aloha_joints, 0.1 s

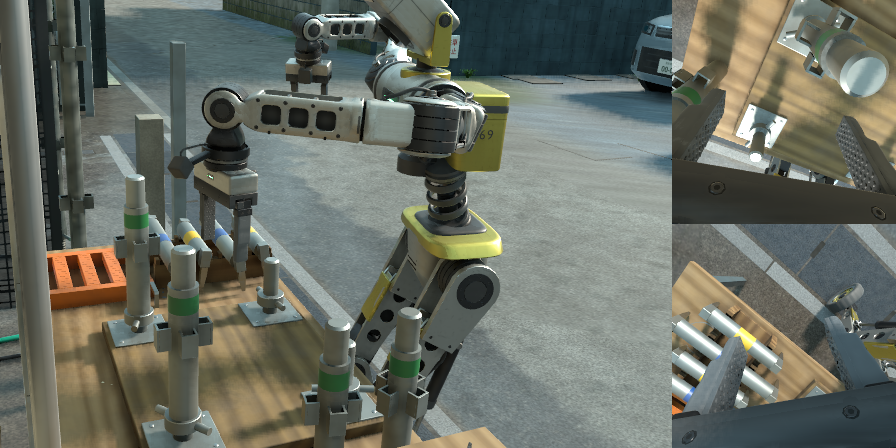R joints 51 120 -38 135 109 -99 -43, 198 -424 444, -12 -17 -98, -91 42 4, 64. L joints 110 62 -108 79 -81 91 -140, 483 418 397, 1 0 -100, 42 -91 0, 90. Torso joints 411. Base. Camera 564 1470 814, -22 -91 -34, -98 21 6
[1.923, 1.082, -1.884, 1.377, -1.413, 1.594, -2.437, 0.82, 0.898, 2.096, -0.657, 2.358, 1.899, -1.733, -0.747, 0.58, 0.411, 0.000, 0.000, 0.000]

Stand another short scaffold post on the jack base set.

[1.944, 1.266, -1.892, 1.553, -1.465, 1.601, -2.263, 0.82, 0.898, 2.097, -0.656, 2.358, 1.900, -1.734, -0.746, 0.58, 0.411, 0.000, 0.000, 0.000]
